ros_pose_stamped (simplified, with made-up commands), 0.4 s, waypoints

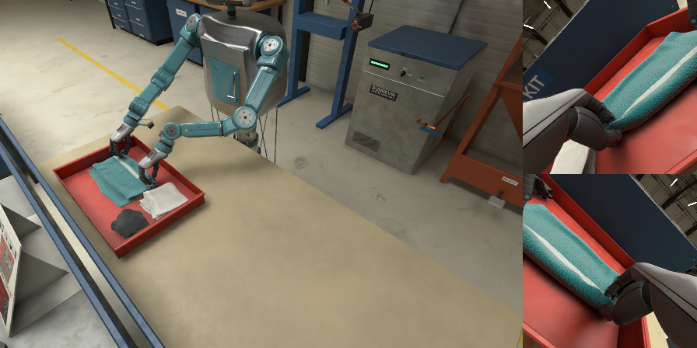R 635 -135 852, 18 -1 -98, 98 -4 18, 5, tips 15 39 123, 21 58 125, 4 58 124. L 646 95 851, 17 -1 -98, -98 4 -17, 5, tips 17 -38 124, 21 -58 125, 5 -58 125. Base. Camera 1008 1008 1675, -56 -49 -67, -66 75 1
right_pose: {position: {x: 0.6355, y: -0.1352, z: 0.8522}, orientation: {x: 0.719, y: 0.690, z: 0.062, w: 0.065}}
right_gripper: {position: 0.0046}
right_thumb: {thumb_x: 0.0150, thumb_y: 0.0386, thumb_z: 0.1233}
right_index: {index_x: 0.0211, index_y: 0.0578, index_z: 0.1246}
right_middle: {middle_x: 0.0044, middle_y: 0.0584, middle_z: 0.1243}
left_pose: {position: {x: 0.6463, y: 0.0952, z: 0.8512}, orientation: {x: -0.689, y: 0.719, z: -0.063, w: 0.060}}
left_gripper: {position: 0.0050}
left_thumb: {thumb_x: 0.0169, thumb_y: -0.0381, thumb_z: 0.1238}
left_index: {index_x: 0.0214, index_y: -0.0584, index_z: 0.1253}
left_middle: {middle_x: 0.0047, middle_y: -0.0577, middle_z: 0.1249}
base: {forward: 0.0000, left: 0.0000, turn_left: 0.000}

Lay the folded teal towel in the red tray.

right_pose: {position: {x: 0.6382, y: -0.1347, z: 0.8530}, orientation: {x: 0.719, y: 0.690, z: 0.062, w: 0.064}}
right_gripper: {position: 0.0068}
right_thumb: {thumb_x: 0.0159, thumb_y: 0.0324, thumb_z: 0.1234}
right_index: {index_x: 0.0206, index_y: 0.0625, index_z: 0.1247}
right_middle: {middle_x: 0.0044, middle_y: 0.0643, middle_z: 0.1253}
left_pose: {position: {x: 0.6484, y: 0.0952, z: 0.8522}, orientation: {x: -0.689, y: 0.719, z: -0.062, w: 0.060}}
left_gripper: {position: 0.0036}
left_thumb: {thumb_x: 0.0159, thumb_y: -0.0341, thumb_z: 0.1238}
left_index: {index_x: 0.0214, index_y: -0.0613, index_z: 0.1253}
left_middle: {middle_x: 0.0037, middle_y: -0.0627, middle_z: 0.1249}
base: {forward: 0.0001, left: 0.0002, turn_left: 0.000}
